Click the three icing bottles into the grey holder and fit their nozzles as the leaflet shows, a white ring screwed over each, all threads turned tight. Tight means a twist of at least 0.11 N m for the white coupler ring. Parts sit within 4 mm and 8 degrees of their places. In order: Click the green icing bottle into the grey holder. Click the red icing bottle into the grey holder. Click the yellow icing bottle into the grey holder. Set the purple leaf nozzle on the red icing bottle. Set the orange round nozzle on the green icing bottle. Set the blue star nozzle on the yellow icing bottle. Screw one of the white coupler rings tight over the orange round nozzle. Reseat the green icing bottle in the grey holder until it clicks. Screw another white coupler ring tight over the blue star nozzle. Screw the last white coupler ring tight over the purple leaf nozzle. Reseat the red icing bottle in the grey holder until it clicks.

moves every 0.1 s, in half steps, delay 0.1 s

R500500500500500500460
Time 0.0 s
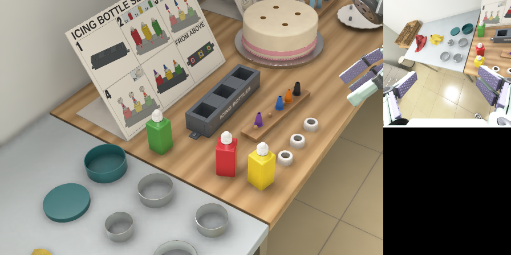C542 R561639416425565487522543587120e598643503

R495500503501502498460
R487502507503502497460e514490507
R471510518503504495460e536486518
R452522531504506493460e555484529
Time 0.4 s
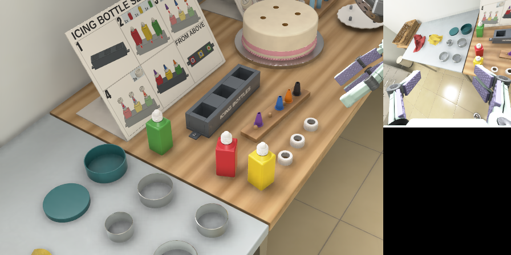C542 R559640416426566488524542588104e599642503

R435532544506508490463e545492524
R424540548508510490500e520506513
R418544552509510487500e501514506
R418544552509510487500
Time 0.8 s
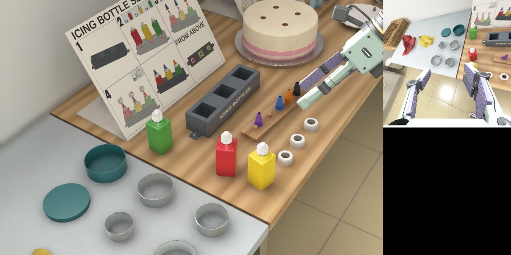C542 R545647425431572496532536588068e607640507

R421544553510512489500
R421544553510512489500
R418544552512512489500
R416544552512512489500
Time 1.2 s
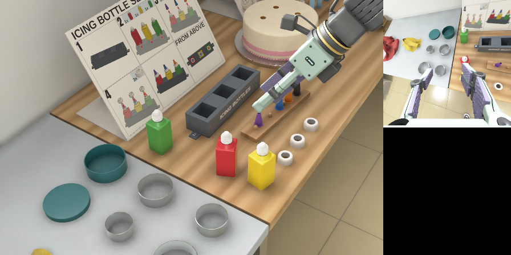C542 R529656436438578506542526587063e605643507

R416546552512514491500
R418544552512514491500e473498482
R420544549512512491500e472494478
R420542549512512491500
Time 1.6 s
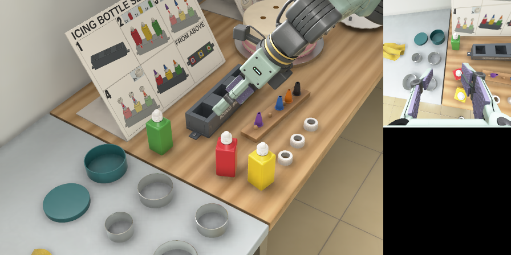C542 R511665447446582518552515584063e599644504

R420544551510512491500
R416544552513512493500
R424544548511510493500
R432542542511510493500
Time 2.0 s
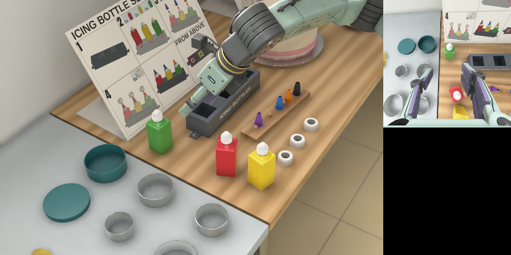C542 R495674458454584529559505581063e591645498

R448538532507508496500
R468528519
R484516510502500501500
hold
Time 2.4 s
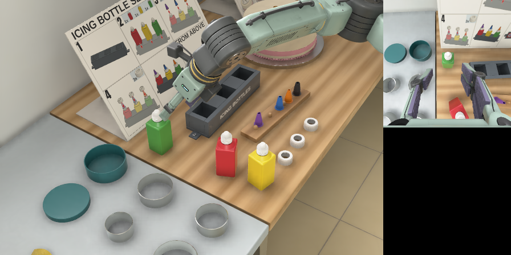C542 R486681464458584534563500578063e585648493

hold
hold
hold
R495508503
R490520509e498506500
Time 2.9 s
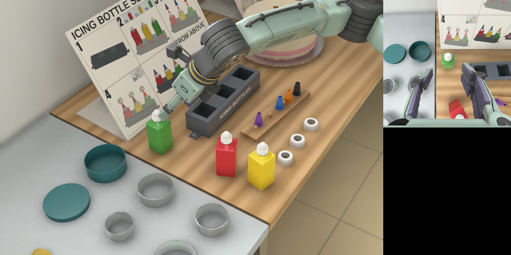C542 R485682464457583535562500578063e585648493

R480538518e496516501
R472552528e494526501
R466562529e491532498
R466564529e491530496
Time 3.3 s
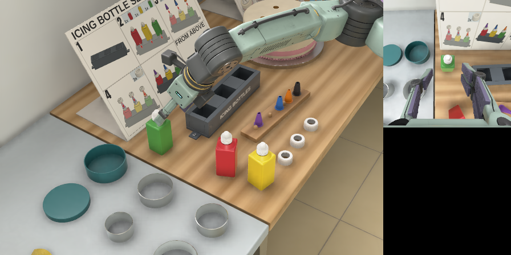C542 R481689468457584535562500578063e584651493

R471558524
R476546519
R483534513
R486524512
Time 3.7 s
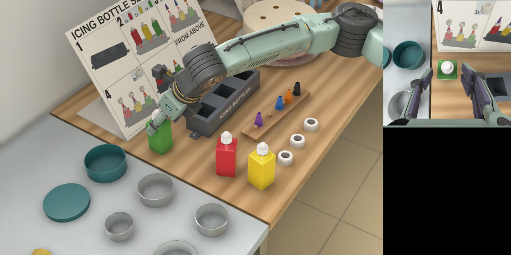C542 R475702473457584534562500578063e582658492

R493514506
hold
hold
R500498500500500500469
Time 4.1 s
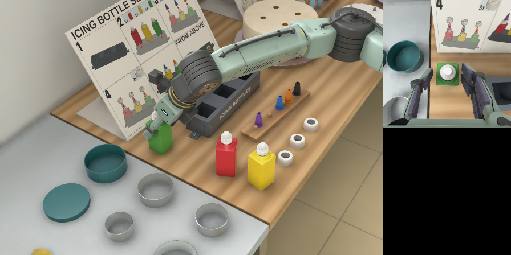C542 R473704474457584534562500578063e581659492

hold
hold
hold
hold
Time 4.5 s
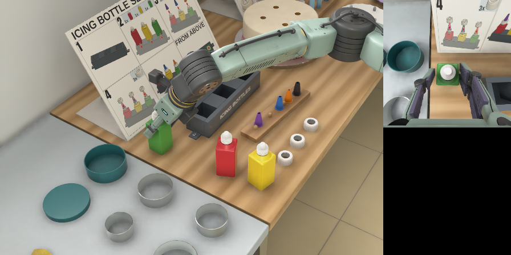C542 R473704474457584534562500578049e581659492

hold
hold
hold
hold
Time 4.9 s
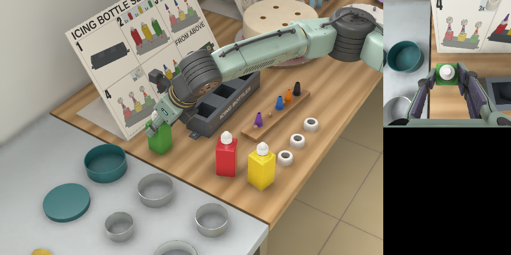C542 R473704474457584534562500578043e581659492

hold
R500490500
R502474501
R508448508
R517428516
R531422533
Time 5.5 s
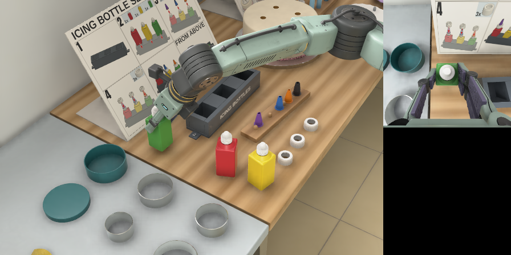C542 R474699475457584534562500578043e582657492

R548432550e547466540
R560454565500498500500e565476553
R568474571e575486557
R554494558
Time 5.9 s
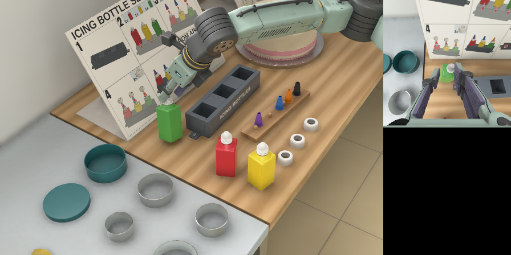C542 R483685484456583534562500579032e591650500

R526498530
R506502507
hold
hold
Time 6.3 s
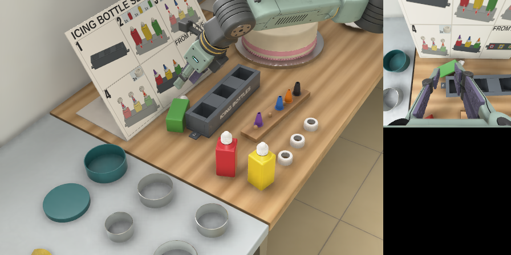C542 R490684492456583534561500579032e599650505

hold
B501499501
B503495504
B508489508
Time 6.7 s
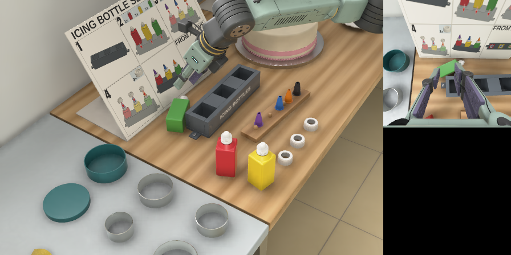C542 R490684492457584534561500579032e599650505

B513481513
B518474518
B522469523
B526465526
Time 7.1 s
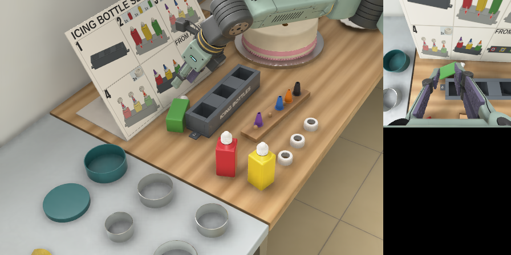C542 R488684494455584532558500581032e597650510

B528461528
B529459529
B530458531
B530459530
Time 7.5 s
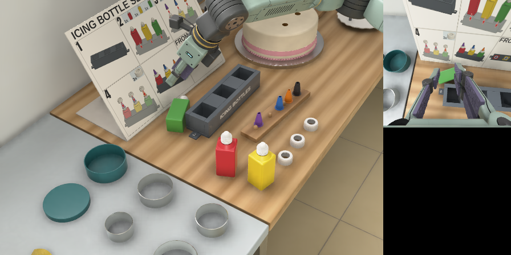C542 R485684497453584528551500586032e591650522

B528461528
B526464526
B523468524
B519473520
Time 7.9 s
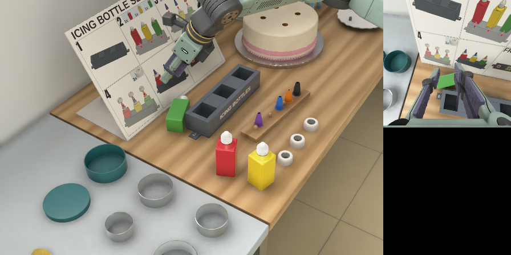C542 R481684500451584524544500590032e585650533

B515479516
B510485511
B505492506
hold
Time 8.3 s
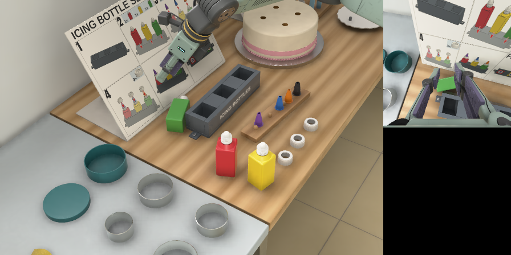C542 R479684500450584522540500591032e581650539

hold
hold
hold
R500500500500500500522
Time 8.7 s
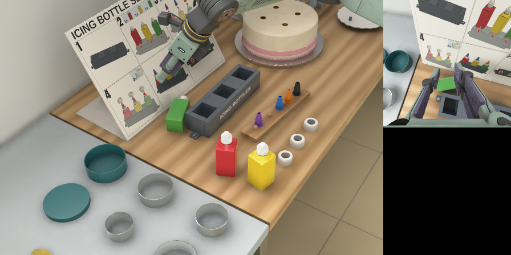C542 R479684500450584522540500592032e580650540

R500498500496506501500
R500498502488514501500
R500500502478528504500
R500500502468540504500
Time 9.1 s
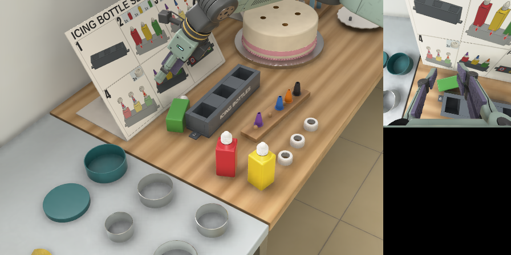C542 R479684500451584521546505589049e580651540

R500500502462550504500
R503502503460554504500
R503502503457558503500e498514500
R501502506457558503500
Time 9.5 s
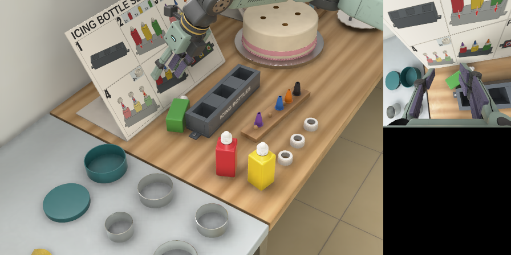C542 R479684501454588514573528562054e579655540

R502502508459558500500
R504504507460558498500
R502504508462558497500
R502504510464560497500
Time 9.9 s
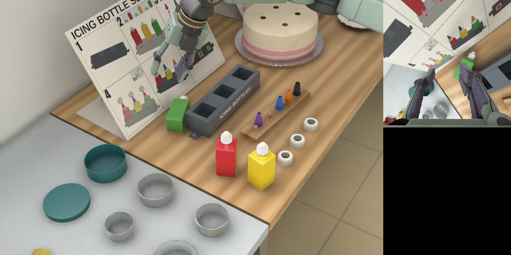C542 R480684502459591506590540516054e579658540

R505506511464562495500e500514502
R505506511463560493500e500512502
R503506514465560492500e500510502
R503506514465562490500
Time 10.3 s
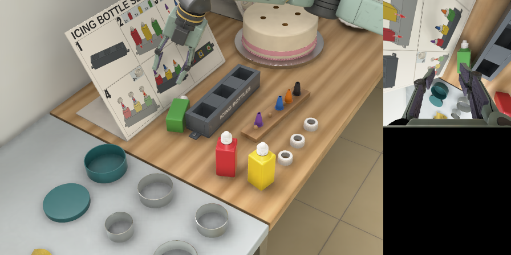C542 R481686505464593498586532460054e579662540

R505506513466562490500
R506508515466560488500
R506508517468560488500
R504508517467562486500
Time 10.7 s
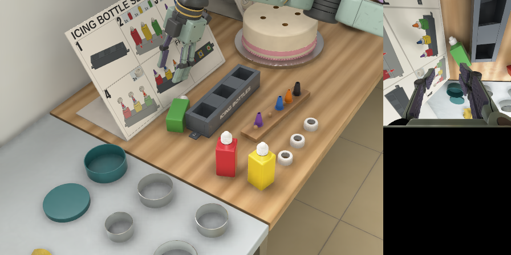C542 R481687508468594490565514426054e579665540

R506510515469562483500e500506502
R505508513471562483500
R503506514473562482500
R503506514472562480500
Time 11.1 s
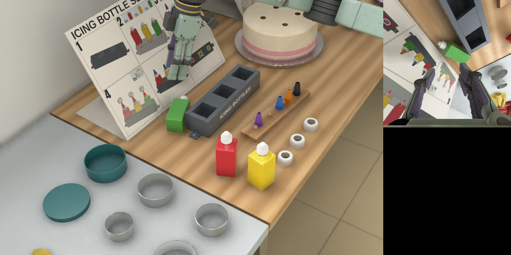C542 R483689511474595482521487403054e579668540

R505508511472562478500
R505508511473562476500
R503508512475562475500
R504508509477560475500e497500497
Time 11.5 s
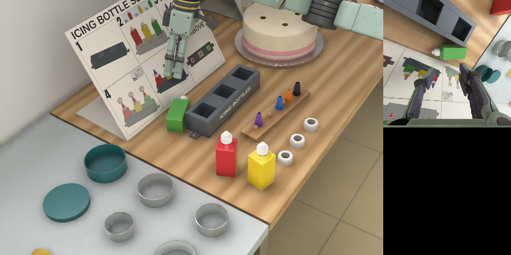C542 R483690513479594474480470407054e578669540

R504508507477562473500e497498497
R504506507477562473500
R502506508478562471500
R502506508478560471500
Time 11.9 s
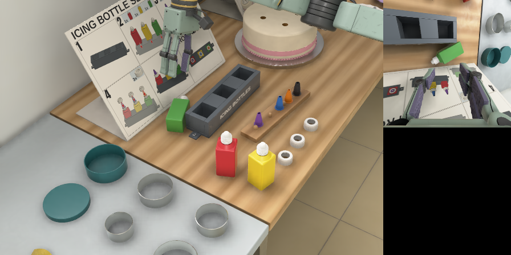C542 R484691515484593467436464432054e577670539

R503506505480558470500
R503506505481560468500
R503506503483560465500
R500506502483558465500e491492490
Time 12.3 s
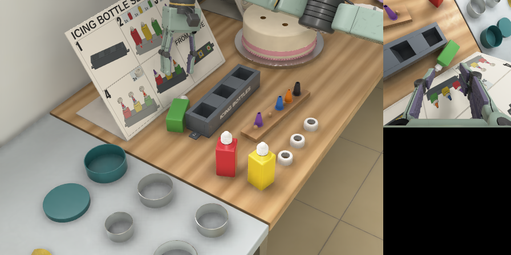C542 R485693516489591459408475470054e576670537

R501506504483554465500
R501506504486548469500
R502508500493532479500
R501512498498516490500
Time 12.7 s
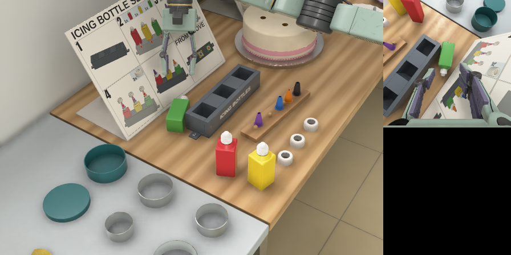C542 R485694517494588452400497508054e574669534

R502510500499506496500
hold
hold
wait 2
R502508500498506500500
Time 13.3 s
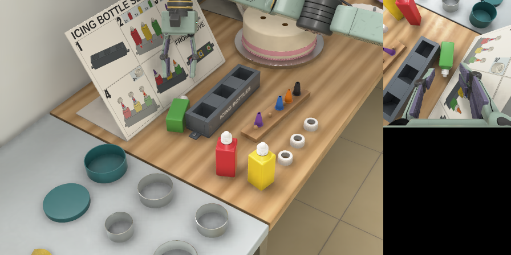C542 R485695517494588452401500512054e574670534

R506518499496510501500
R508534492494512501500
R506548482494512501500
R500550475e515540511
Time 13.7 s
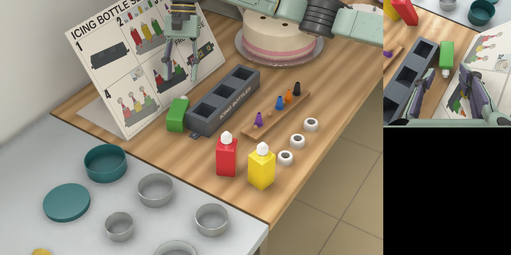C542 R486699516491586451402500518054e577676537

R497548474
R496540476
R494540477
R495532481
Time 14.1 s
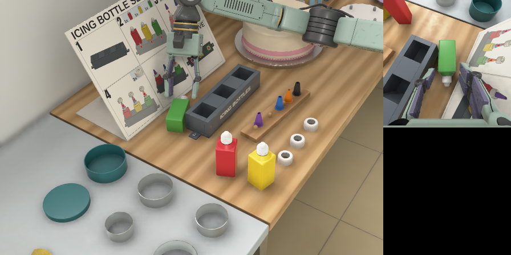C542 R486710510489586450402500521054e579685538

R498526484
R498514492
hold
R500500500
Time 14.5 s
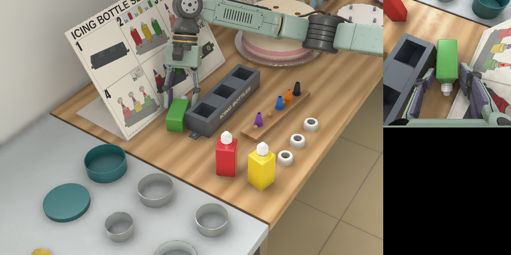C542 R485715508489586450402500521054e579687537

R500500500500500500478
hold
R500500500
hold
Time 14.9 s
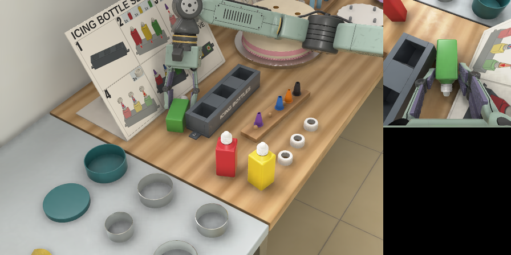C542 R485715507489586450402500521047e579687537

hold
hold
hold
hold
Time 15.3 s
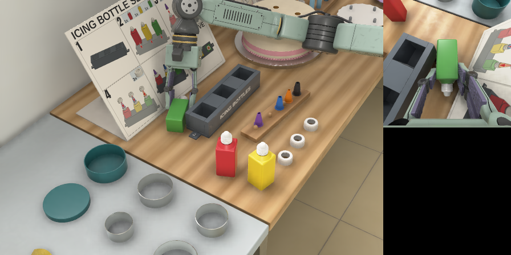C542 R485715508489586450402500521043e579687537

R500486500
R500470500
R500440500
R500416502
R504398501
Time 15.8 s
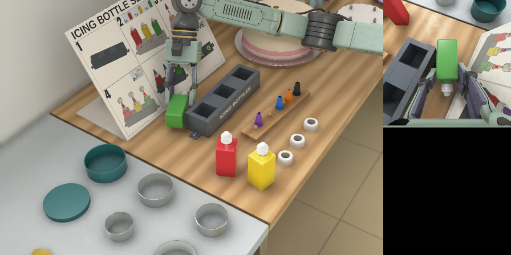C542 R485709508489586450402500521043e578684537

R509396502500500502500e493440504
R518420508511494510500e511456520
R528446513521488519500
R535474516530482527500
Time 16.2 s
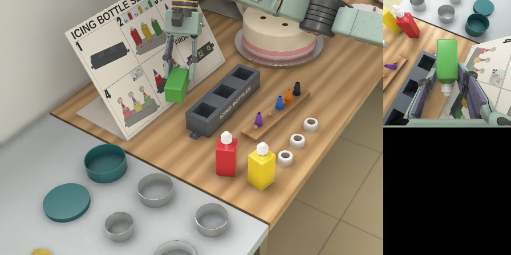C542 R487689508487587452402496520043e577673538

R536486518535478530500
R538494519537476530500
R540496521538476527500
R545498522540476527500
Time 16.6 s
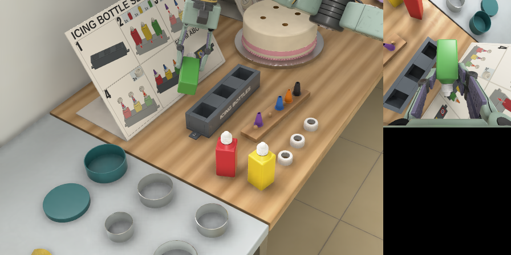C542 R495685512472593475404470499043e589676549

R545498522541476525500e551504539
R544500520542476520500e551496537
R542498520542476520500e550496533
R542498520544478518500e549496531
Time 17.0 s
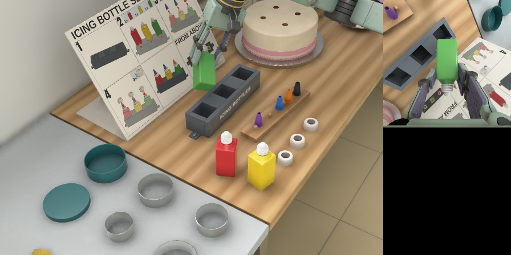C542 R505685517458591497413459471043e600676557

R544498520544478518500e548494527
R544498520547478515500e553488530
R542496520547480515500
R545498522549482512500
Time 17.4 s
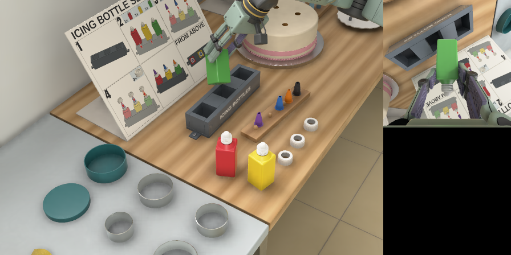C542 R513685520447583516424461448043e608675561

R544498520548482510500
R549498521550484510500
R551500522550484510500e558472518
R544504520547488507500
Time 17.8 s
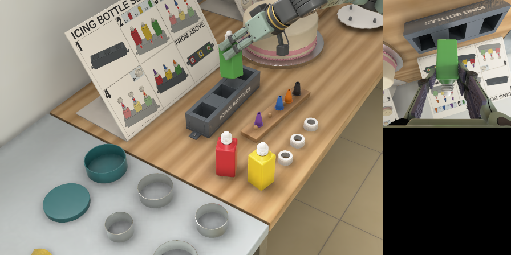C542 R522685525437569536435478428043e618672566

R533506514540490504500
R518510508528494503500
R512512505517496502500
hold
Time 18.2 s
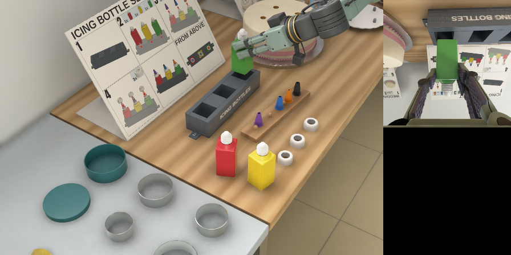C542 R529686528431553549441498419043e627667568

hold
hold
hold
hold
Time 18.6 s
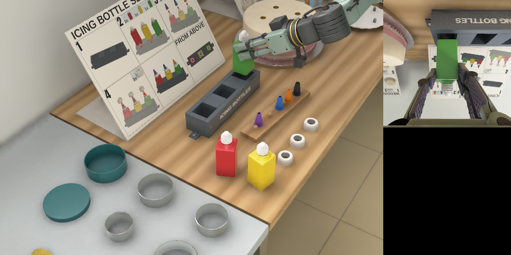C542 R530687528431552550442500419043e627667568

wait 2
R499506502
R499514502500498502500
R498522500
R500528500e504510499
R500534500e504512501
